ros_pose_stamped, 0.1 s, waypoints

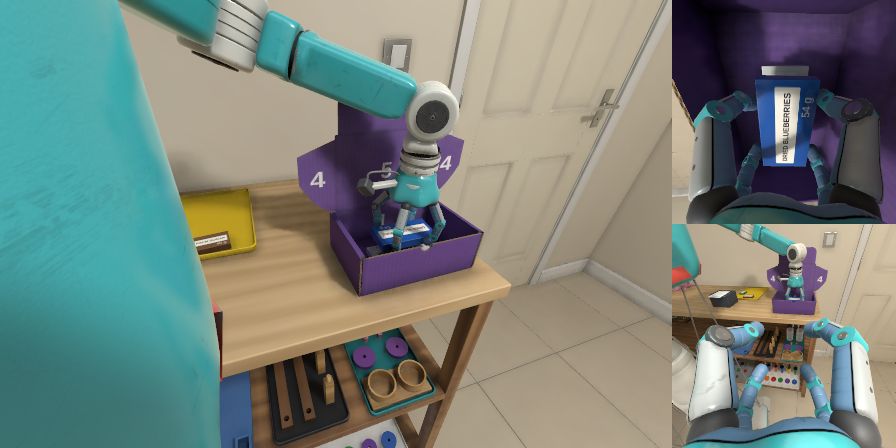R 343 -183 205, 10 98 -15, 68 -18 -71, 60, tips 0 -37 123, 36 0 123, 0 36 123, -37 0 123. L 461 370 60, 2 8 -100, -52 85 6, 78, tips 0 49 124, 42 0 123, 0 -43 123, -46 0 123. Base. Head 57 31. Camera 124 76 340, 46 72 -52, 84 -54 0
right_pose: {position: {x: 0.3431, y: -0.1825, z: 0.2051}, orientation: {x: -0.715, y: -0.249, z: -0.276, w: 0.592}}
right_gripper: {position: 0.0598}
right_thumb: {thumb_x: 0.0000, thumb_y: -0.0367, thumb_z: 0.1233}
right_index: {index_x: 0.0363, index_y: 0.0000, index_z: 0.1231}
right_middle: {middle_x: 0.0000, middle_y: 0.0364, middle_z: 0.1231}
right_ring: {ring_x: -0.0365, ring_y: 0.0000, ring_z: 0.1230}
left_pose: {position: {x: 0.4610, y: 0.3704, z: 0.0601}, orientation: {x: -0.268, y: 0.962, z: 0.038, w: 0.020}}
left_gripper: {position: 0.0782}
left_thumb: {thumb_x: 0.0000, thumb_y: 0.0490, thumb_z: 0.1237}
left_index: {index_x: 0.0415, index_y: 0.0000, index_z: 0.1229}
left_middle: {middle_x: 0.0000, middle_y: -0.0426, middle_z: 0.1231}
left_ring: {ring_x: -0.0462, ring_y: 0.0000, ring_z: 0.1234}
base: {forward: 0.0000, left: 0.0000, turn_left: 0.000}
head: {pan: 1.001, tilt: 0.549}

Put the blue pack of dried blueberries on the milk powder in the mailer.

right_pose: {position: {x: 0.3436, y: -0.1832, z: 0.2054}, orientation: {x: -0.714, y: -0.252, z: -0.276, w: 0.592}}
right_gripper: {position: 0.0603}
right_thumb: {thumb_x: 0.0000, thumb_y: -0.0370, thumb_z: 0.1233}
right_index: {index_x: 0.0366, index_y: 0.0000, index_z: 0.1232}
right_middle: {middle_x: 0.0000, middle_y: 0.0368, middle_z: 0.1231}
right_ring: {ring_x: -0.0355, ring_y: 0.0000, ring_z: 0.1231}
left_pose: {position: {x: 0.4611, y: 0.3692, z: 0.0426}, orientation: {x: -0.269, y: 0.962, z: 0.035, w: 0.023}}
left_gripper: {position: 0.0638}
left_thumb: {thumb_x: 0.0000, thumb_y: 0.0437, thumb_z: 0.1237}
left_index: {index_x: 0.0318, index_y: 0.0000, index_z: 0.1214}
left_middle: {middle_x: -0.0020, middle_y: -0.0307, middle_z: 0.1221}
left_ring: {ring_x: -0.0333, ring_y: 0.0000, ring_z: 0.1218}
base: {forward: -0.0001, left: 0.0000, turn_left: 0.000}
head: {pan: 0.999, tilt: 0.550}
